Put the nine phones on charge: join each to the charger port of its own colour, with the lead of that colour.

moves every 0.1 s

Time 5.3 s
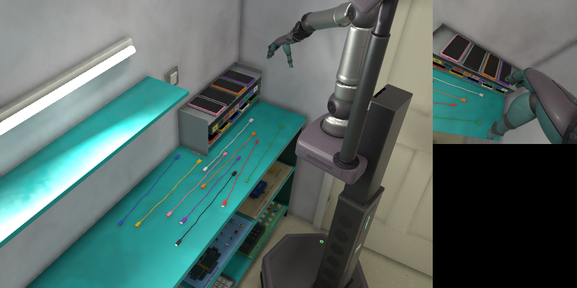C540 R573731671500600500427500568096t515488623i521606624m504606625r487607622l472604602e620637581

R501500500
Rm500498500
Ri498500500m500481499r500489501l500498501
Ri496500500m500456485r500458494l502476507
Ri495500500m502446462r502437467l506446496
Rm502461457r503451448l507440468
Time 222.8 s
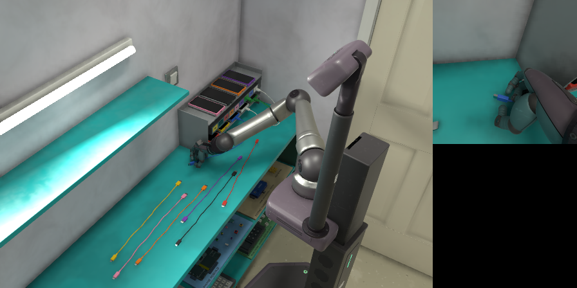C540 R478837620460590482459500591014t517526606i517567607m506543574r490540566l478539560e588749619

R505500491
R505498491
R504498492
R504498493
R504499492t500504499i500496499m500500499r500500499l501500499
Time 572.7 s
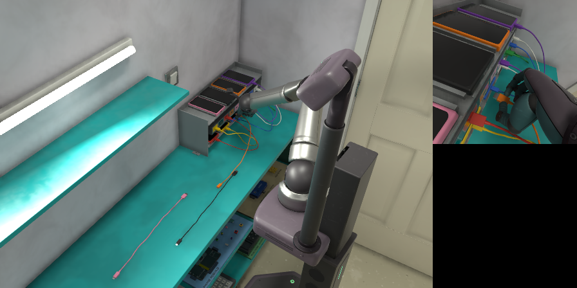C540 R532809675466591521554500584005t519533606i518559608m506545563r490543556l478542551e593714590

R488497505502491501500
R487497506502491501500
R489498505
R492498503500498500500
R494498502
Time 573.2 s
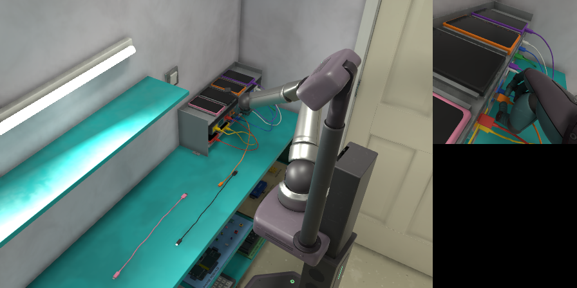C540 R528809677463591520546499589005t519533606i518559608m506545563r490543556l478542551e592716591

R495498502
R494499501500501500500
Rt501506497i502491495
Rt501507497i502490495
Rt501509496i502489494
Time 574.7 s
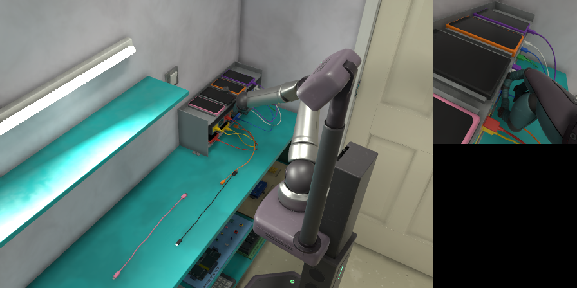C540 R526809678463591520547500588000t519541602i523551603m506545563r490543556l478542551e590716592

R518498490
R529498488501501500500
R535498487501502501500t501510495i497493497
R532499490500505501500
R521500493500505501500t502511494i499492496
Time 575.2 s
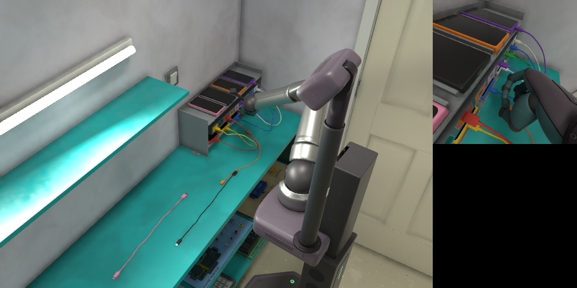C540 R535808674463591521549499587000t517541604i522550606m506545563r490543556l478542551e598713589

R510500496500504500500t501506497i499494497m500501498r500501498l500501499
Rt501502499i500498499m500501497l500501498
Rt501499500i500500501m500500499r500500499l500500499
Rm500499503r500499502l501499502
Rm500498505r500498504l501498504
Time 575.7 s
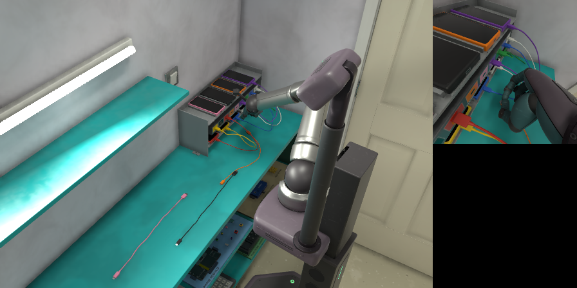C540 R538809673464591522552500586000t517539606i520551607m506545562r490543555l478542550e598713588

Rm500499505r500498504l501498504
R503501498500501500500i500500499
R512508494499506498500t501498500i500504500m500500504r500500502
R522516489497511496500t500494501i499510501m500500506r500500504l500500503
R528524485496515494500t500491501i498512501m500500506r500499503l500499503
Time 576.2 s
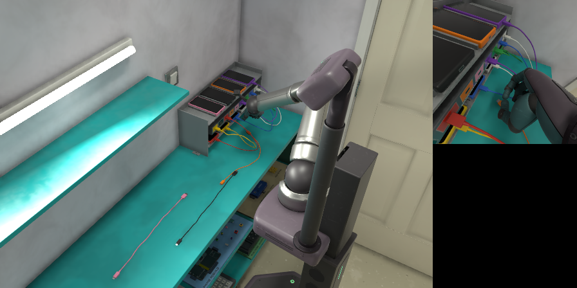C540 R541811672466591523556500583000t517536606i520555607m506544570r490542560l478540554e598713588

R529528484495517494500t500493501m500500505r500500502
R525530486495515494500r500500502l500500502
R521531488495513494500t501500500
R517532490495511495500r500500502l501500502e493519511
R515533490495511495500r500500502e493521512
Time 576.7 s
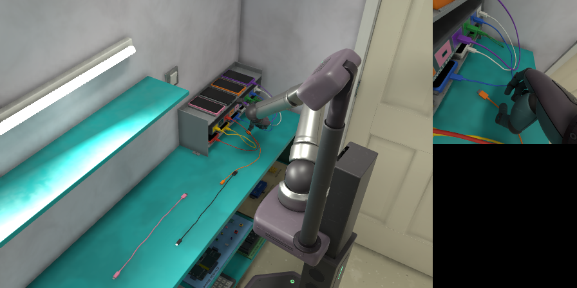C540 R551823667478595522571500570009t518530607i518564608m506544574r490541564l478540558e595717591

R513533490494510495500e492523512
R512531491495510495500r500499501l500500501e491521511
R508522494496507497500r500499501
R504511496
hold
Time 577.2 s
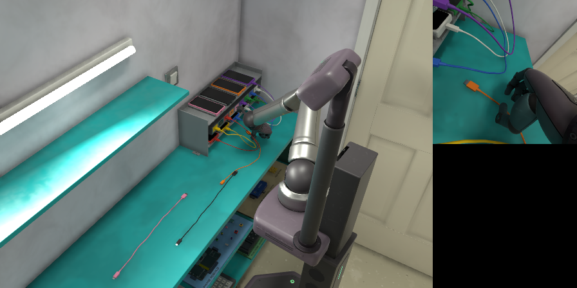C540 R555834665485597518579500562008t518531606i518564608m506544574r490540566l479539559e593724595

hold
hold
R500501499
R499508500
R498517500
R498522500
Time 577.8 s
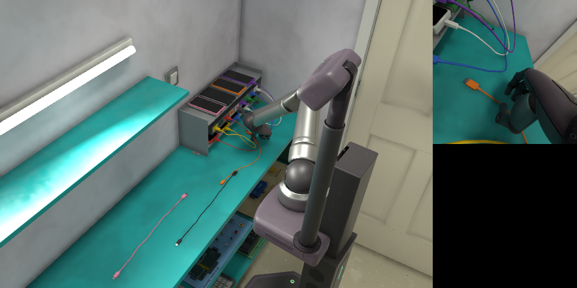C540 R555836665486597518579501561008t518531606i518564608m506544574r490540566l479539559e592726596

R498521500
R499514500
hold
R500502499
R500502499500500499500t500504500i500495500
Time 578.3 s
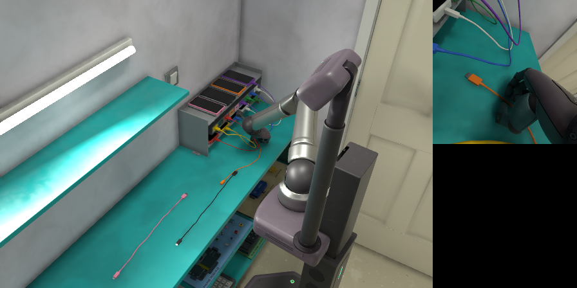C540 R555841665486597518579500561008t518531606i518564607m506544574r490540566l479539559e591730597

hold
hold
Rt500502501i501496501
Ri501496501
Rt499502501i500496501
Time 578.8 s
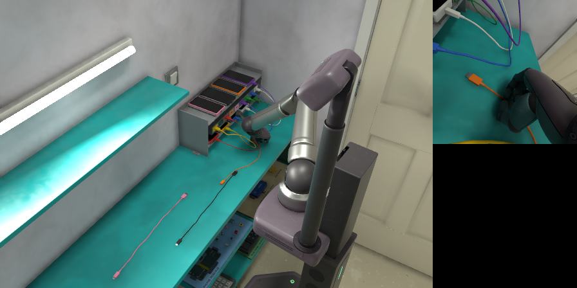C540 R555841665486597518579500561001t518535606i519557608m506544574r490540566l479539559e590730597

Rt499503500i500495500
Ri500495500
Rt500503500
Ri501496500
Rt500503501i501496499
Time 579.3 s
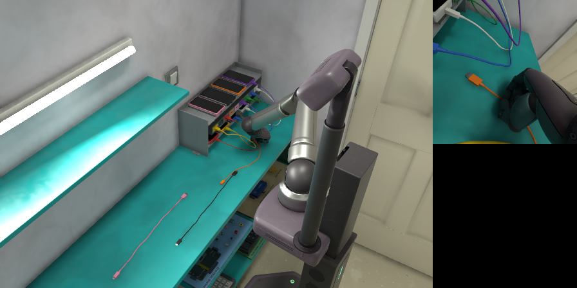C540 R555841665487597518579500561000t518538606i519552608m506544574r490540566l479539559e590730597

Rt500504501
Rt500501500i500498499
Rt500504498i500495497m500500498r500500498l500500499
Rt500507496i501492495m500500497r500500497l501500497
Rt501508496i502492495m500500497
R502502498m500500497r500500497l501500497
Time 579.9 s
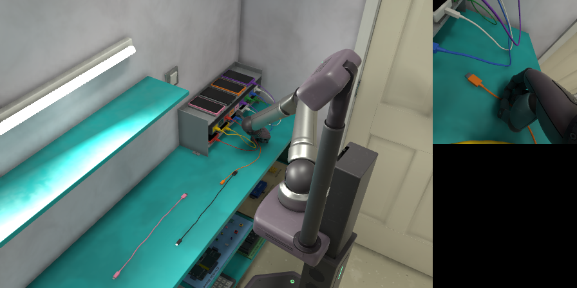C540 R555841665487597518579500561000t518538606i520551608m506544572r490540563l479539557e590730597

R507500496500502500500m500500497r500500497
R513498493500504500500m500500497r500500497l500500498
R522497490501509501500m500500497r500500497l500500498
R528496488501514501500m500500497l500501498
R530496488502518502500m500500497r500501497l500501498e513498497
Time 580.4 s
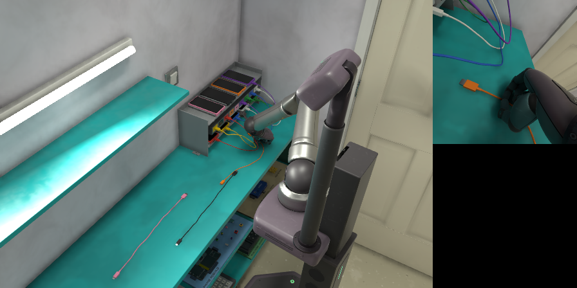C540 R560841663487597520583500555000t518538606i519551608m507544567r491540559l479540554e592728596

R531497488502520502500t500505497i501494496m500500497l500501498
R528498488503521501500t500503498i501496497
R523499488503522501500m500501499r499502500
R519499488503523501500
R515499488503524501500m500500501l500500501
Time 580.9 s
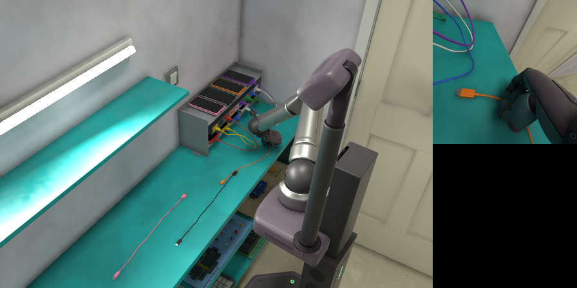C540 R571840659492596526596500529000t518538606i519551608m507545564r490542557l479541552e596728596

R512499487504524501500
R509500486504524500500
R505501483503523500500
R501501481503523500500
R497501478503523500500
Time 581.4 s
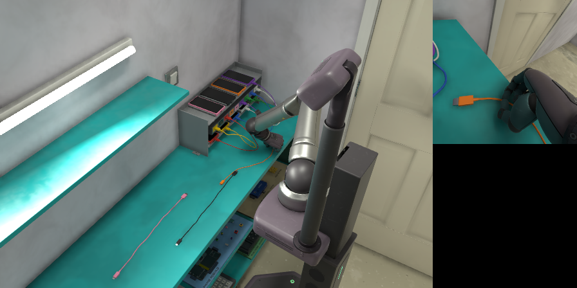C540 R574841653501595532600500496000t518538606i519551608m507544565r490543558l478541552e594730597

R494502478503522499500
R495501483502516499500t500500499i500501499m500500502r500500502l501500502
Rt500494502i499509500m500501504r500498504l501498503
R499499496500504500500t500490501i498514500m500500504r500498507l500499505
Rt500490501i498513501m500500503e503505501
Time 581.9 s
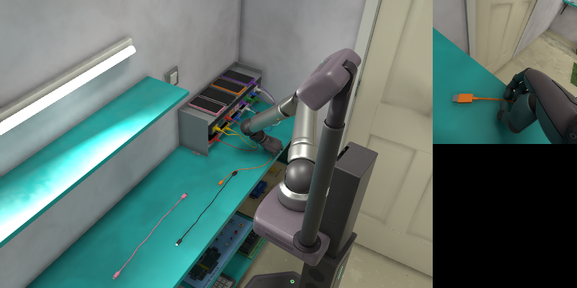C540 R573841648508594534597500476004t518534607i518559608m507545568r490541562l479539556e591732598

R500500499t499492500i499507500m500499505r500499503l500500503
Rt500495500m500499505r500500502
Rt499496500
R500499499t499496500i500502500l501500501
R500492499
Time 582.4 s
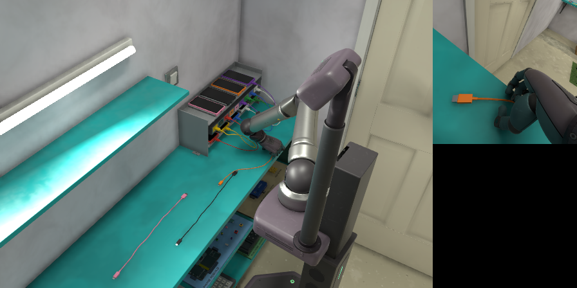C540 R573841648508594533597500475015t517525606i517567608m507543574r490540566l479539559e592733598

R500485501
R499479509503498499500t500501500
R498478517506496499500t501503500
R497478524508494498500
R497479526509494498500t500502500
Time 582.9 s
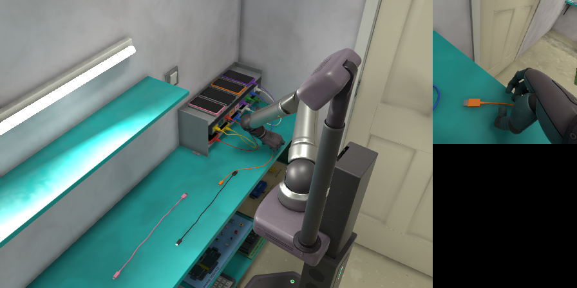C540 R572834652508592538598500479015t517526606i517568608m507543574r490540566l479539559e591729597

R498485519
R500491511
R500496503502499500500
hold
R500499499
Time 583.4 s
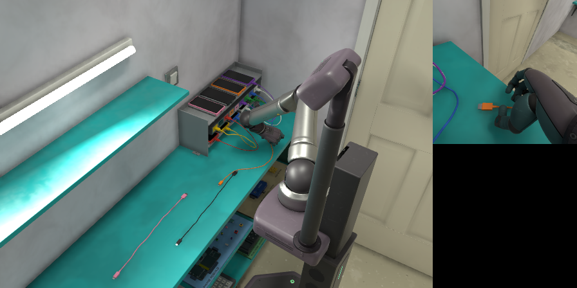C540 R572831658508590543598500483014t517527606i517568608m507543574r490540566l479539559e590727597

hold
R500502502500496500500
R500505507500490500500
R499508511500484500500
R499510514500480500500
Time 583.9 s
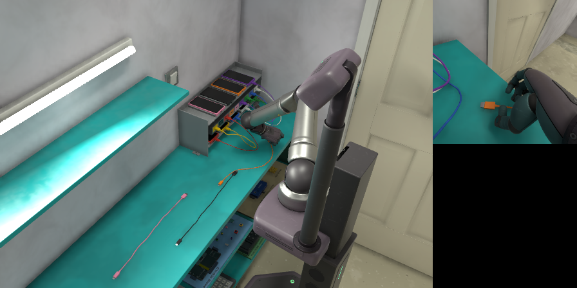C540 R572832660504590544600500491014t517527606i517568608m507543574r490540566l479539559e591727597

R498511514500479500500
R499512513500479500500
R499514510500483501500
R499516507500489501500
R500516504
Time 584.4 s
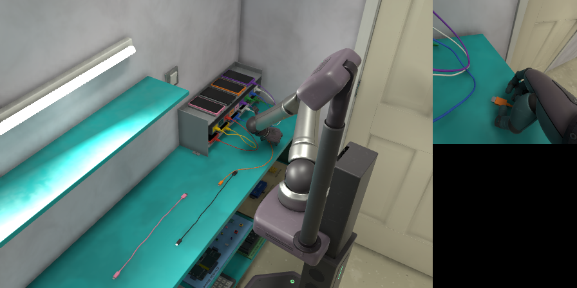C540 R571838665493590543599500516014t517527606i517568608m507543574r490540566l479539559e593728597

R500514501
R500510499
hold
hold
R500502499
Rt500504501i500495501
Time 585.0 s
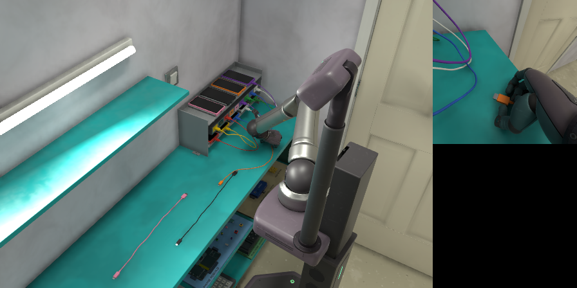C540 R570841666492590543598501518014t517527606i518568607m507543574r490540566l479539559e592731597

hold
hold
Rt500503500i501495500
Ri501495500
Rt499498500i500495500
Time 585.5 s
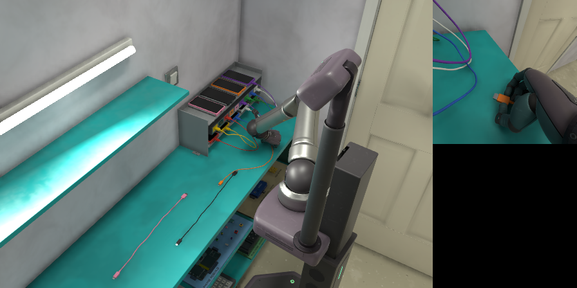C540 R570841666492590543598501518006t518531606i519561608m507543574r490540566l479539559e592731597

Rt499497500i500495500
Rt500504498i500497498m500500499r500500499l500500499
Rt501510496i502493496m500500497r500500497l500500497
Rt501515494i502490494
R500499498m500500497r500500497l501500497
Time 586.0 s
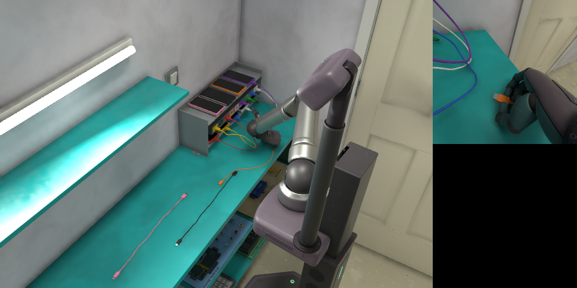C540 R570841666492590543598500518004t519532606i519559607m507543572r490540564l479539557e592731597

R500495499t500513494i502487494m500500497r500500497
R500486498m500500497r500500497l501501498
R501474499t500513493i502487492m500500497r500500497l500500498e506485494
R501471499t500509495i500490494m500500497r500500497l500500498
R501479498t500505497i500493496m500500497l500500498
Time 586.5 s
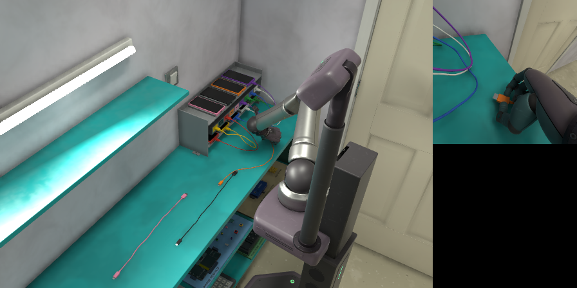C540 R570836666492590543598501518004t518533606i518559608m507544567r490540560l479540554e594727596

Rm500500497r500501497l500501498
Rm500500497
R500498499m500501498l500501499
hold
Rm500501499r500501499l500501499
R499496499500499500500
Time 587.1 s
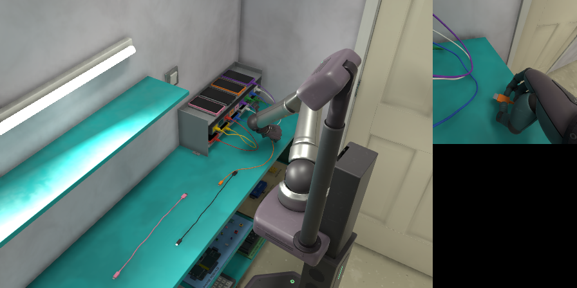C540 R571833666492590543598501518004t518533606i518559608m507545563r490541557l478541551e594725595

R495484500500493500500
R490469500500486500500r499502499
R486456501500481499500
R484452502500478499500
R480455504500477500500
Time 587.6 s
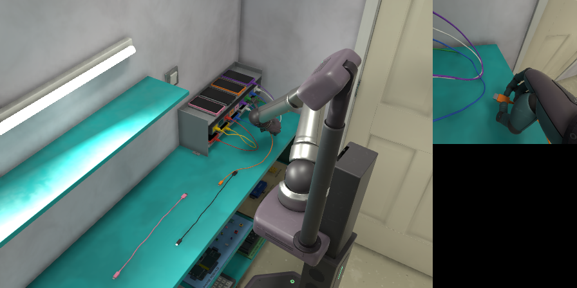C540 R567822666485590541594500534005t518533606i518559608m507545562r490543555l478542551e596716591

R476461505500476500500e510475483
R473469506500476500500
R470474507500476500500
R468479508500476500500
R466482509500476500500
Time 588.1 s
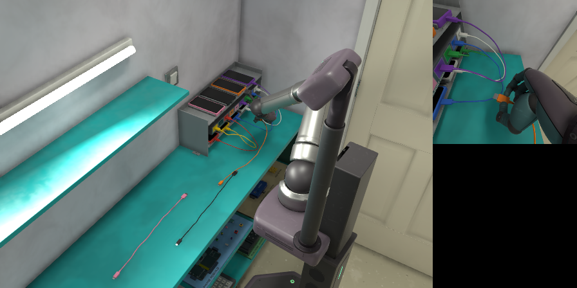C540 R555810669473590533578500563005t518533606i518559608m507545562r490543555l478542551e599708585

R465487509500477500500
R465491509500480500500
R465497508500484500500
R465502508501488501500e491513511
R465507507501491501500e488516513
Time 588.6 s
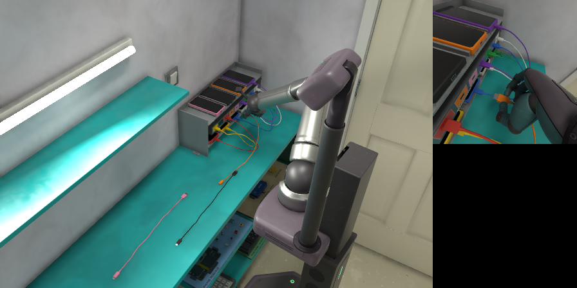C540 R541807673466591525559500581005t518533606i518559608m507545562r490543555l478542551e596709587

R467509506500493501500e487517513
R476507504e489513510
R487504501500498500500
hold
hold
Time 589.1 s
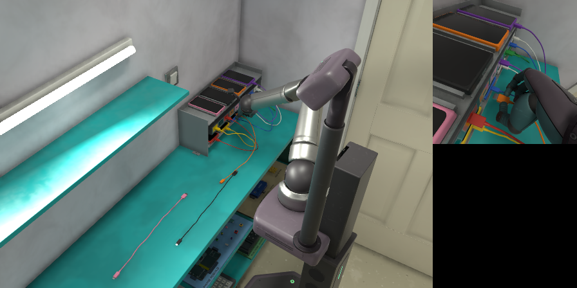C540 R532809675464590523553500585005t518533606i518559608m507545562r490543555l478542551e593714590

hold
R500499499
hold
R499498501501500500500
R497497504502500499500
R494497506t500504498
R491498507
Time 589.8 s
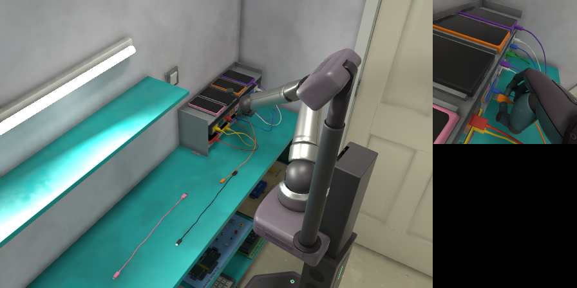C540 R531809676464590524553499585005t518533606i518559608m507545562r490543555l478542551e592714591

R491498504
R493499500
R496498498
hold
hold
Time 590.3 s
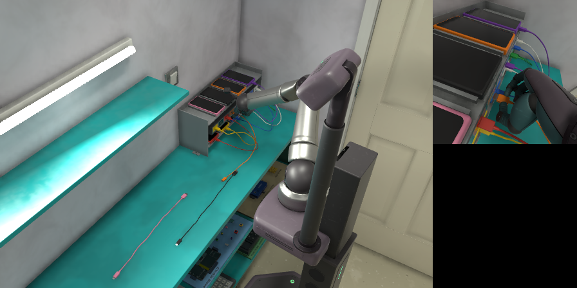C540 R529809677464590524553499585005t518533606i518559608m507545562r490543555l478542551e590715591

hold
R500499499
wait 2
R499499499
R499499500
R498499500
R497499501
R497499501
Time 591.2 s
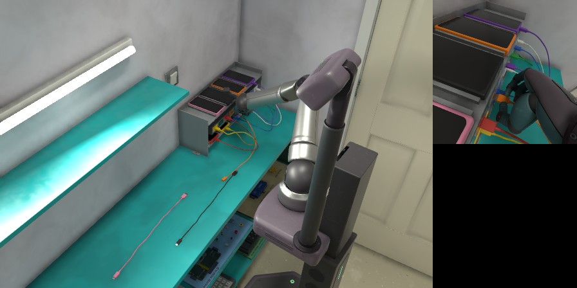C540 R528809678464590524553498585005t518533606i518559608m507545562r490543555l478542551e589715592

R496499501
R496499500
hold
Rt500506497i502491494
Rt500507497i502490494
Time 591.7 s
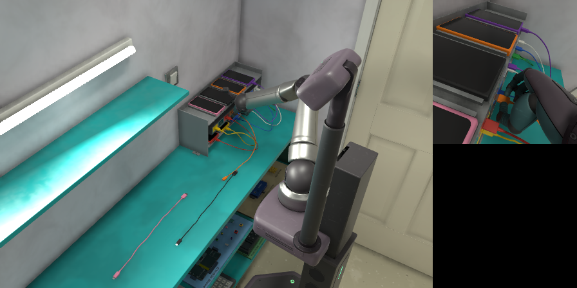C540 R527809678465590524554498584005t518533606i518559608m507545562r490543555l478542551e589716592

R498499499t501509496i503488493
Rt501510495i503487492
Rt501511494i502486491
R497499498500500500500t501512494
hold
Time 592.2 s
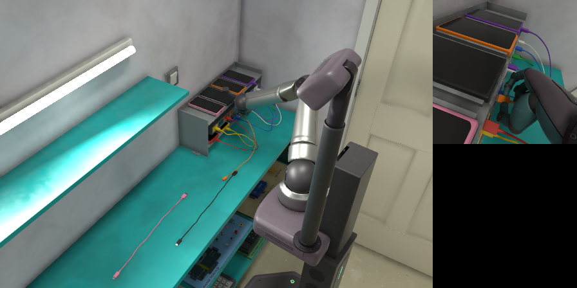C540 R527809678465590524554498584004t517533606i520559608m507545562r490543555l478542551e588716592

Rt503512494
hold
Rt503516492i502482488m500500501r500500501l500500501
R496499500498501501500t504524484i504475480
R493499500497502502500t505527482i505474478
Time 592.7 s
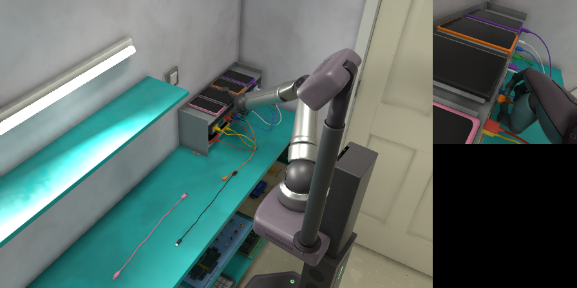C540 R527809678465590524554499584004t516533607i519559608m507545563r490543556l478542551e588716592

R491499501497503502500t506528481i506472477
R489499501r500500499
Rm500500499
R492499500
hold
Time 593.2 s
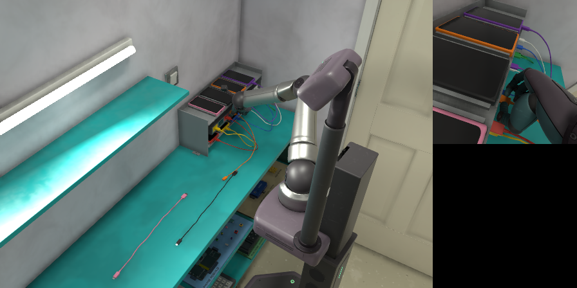C540 R525809679464590523557502582004t517533607i518560608m507545563r490543556l478542551e587717593

hold
R497499500497498502500t504521487i505478485
R499498501495496503500t501507497i501493497
R499498501495496504500t500499500i500501500
Rt500496501i500504500
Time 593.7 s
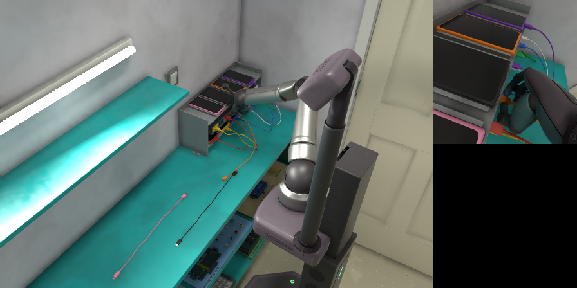C540 R525808679461590518554507584005t516532607i518560608m507545562r490543556l478542551e589717593

R499499500t501495502i500504500
Rt500497500
Rt500500499i499502500m500499503r500499502l500500501
R502498498m500498507r500500504l501497503
R506496496i500500499m500498507r500499504l501499503
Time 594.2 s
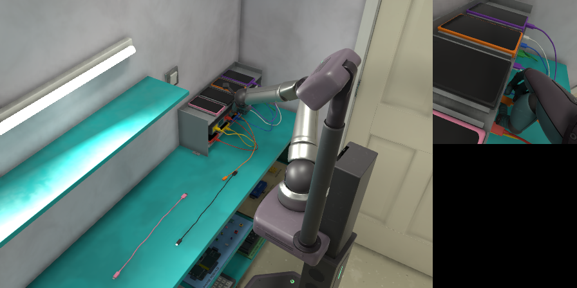C540 R525809679460590517554508584010t517529607i517565608m507543567r490542559l478540553e589718593

R511494493t501500499i500500499m500500506r500497504l501498505
R516496489m500501505r500498504
R519499487r500499505l501499504
R515502489r500501503
R509501493m499500501r500500502
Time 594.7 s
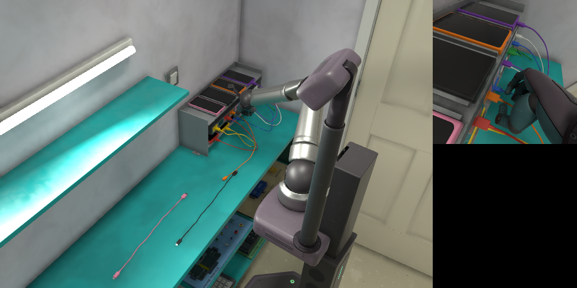C540 R531808676460590517554508584010t518529606i518565608m507544573r490541565l479539559e594714590

Rr500500501
Rm500500501
hold
hold
R508487493
R515477487501499499500t500497500i500503500
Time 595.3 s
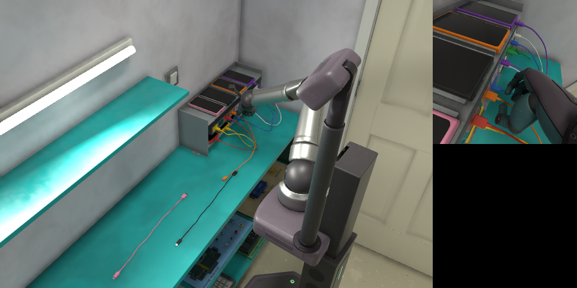C540 R532807675460590517554508584010t518529606i518565608m506543574r490540566l479539559e594714590

R521471475501495499500
R522475464501489499500e529471471
R521485454501483499500
R520492447501478499500
R519497441501476499500
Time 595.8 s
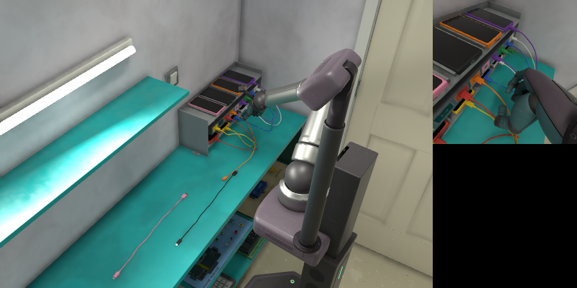C540 R540799659459590511537505593014t518527606i518568608m506544574r490540566l479539559e605702578

R517499438501475499500e531478463
R514501438501475499500e528482465
R509502439501475499500e525486468
R503504443501475499500e519489473
R495505446500475500500e514493480
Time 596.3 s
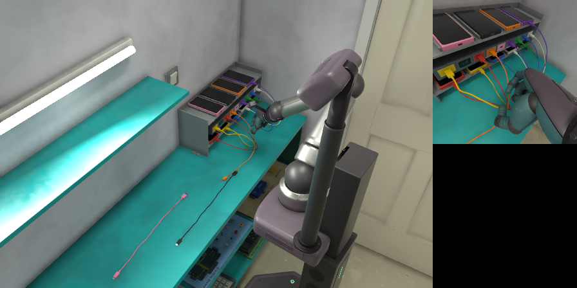C540 R544800635459591499504503600014t518527606i518568608m506544574r490540566l479539559e615695565

R487507452501475500500e509497489
R479509456501475500500e504500497
R471511460501475500500e499505507
R464513463501475499500e495509515
R459516465501475500500
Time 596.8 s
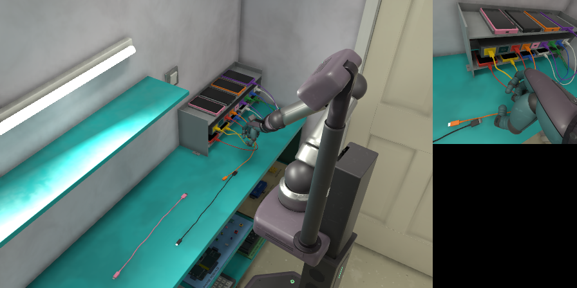C540 R534804618462591486470502595014t518527606i518568608m506544574r490540566l479539559e618696564

R458520467501475500500
R464527470501475500500
R471533473501476500500
R481540478501477500500
R488544480501478500500
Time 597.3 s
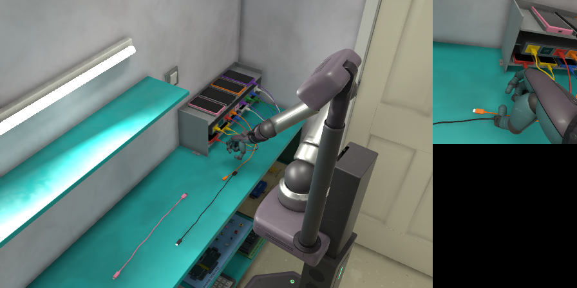C540 R522816607469592475440501580014t518527606i518568608m506544574r490540566l479539559e615706576

R494547483502479500500
R496545484502481500500
R498533488501486501500
R499518493
hold
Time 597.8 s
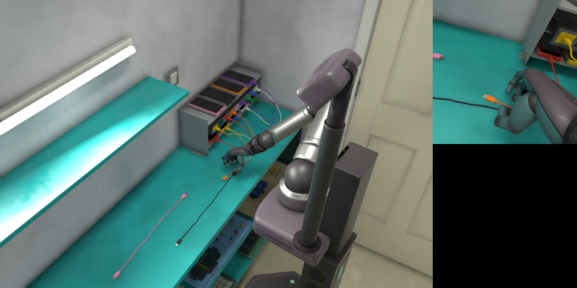C540 R520830602474592471425500566014t518527606i518568608m506544574r490540566l479539559e614720585

hold
hold
R494505496t500502500i500499500
R487511492500501500500t499504499i500496499m500500499
R483517490t500503500i500497500m499500500
R483520490500502500500t500504499i501496498m500500499r500500499
